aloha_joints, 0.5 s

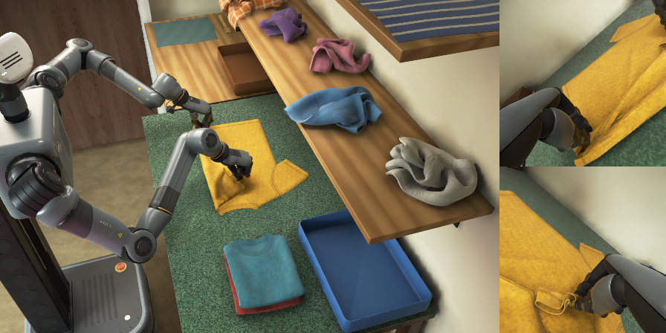R joints 34 17 -34 100 7 -89 46, 622 -59 31, 3 0 -100, 100 -1 3, 0, tips 14 41 124, 24 53 126, 6 45 64, -14 42 56. L joints 40 79 -56 125 41 -56 63, 565 229 28, 2 -1 -100, -100 10 -2, 0, tips 14 -42 123, 24 -51 125, 6 -52 125, -13 -47 121. Torso joints 509. Base. Camera 345 -1099 1070, 21 70 -68, 95 -30 -2
[0.700, 1.384, -0.982, 2.175, 0.723, -0.969, 1.104, 0.00, 0.014, -0.042, 0.123, 0.024, -0.051, 0.125, 0.006, -0.052, 0.125, -0.013, -0.047, 0.121, 0.598, 0.292, -0.600, 1.749, 0.129, -1.546, 0.795, 0.00, 0.014, 0.041, 0.124, 0.024, 0.053, 0.126, 0.006, 0.045, 0.064, -0.014, 0.042, 0.056, 0.509, 0.000, 0.000, 0.000]

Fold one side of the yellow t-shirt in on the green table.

[0.714, 1.362, -0.985, 2.146, 0.730, -0.972, 1.088, 0.37, 0.018, -0.021, 0.123, 0.026, -0.072, 0.124, 0.006, -0.071, 0.124, -0.015, -0.072, 0.122, 0.615, 0.288, -0.595, 1.717, 0.136, -1.530, 0.789, 0.21, 0.017, 0.021, 0.123, 0.026, 0.071, 0.125, 0.006, 0.044, 0.074, -0.013, 0.041, 0.066, 0.509, 0.000, 0.000, 0.000]
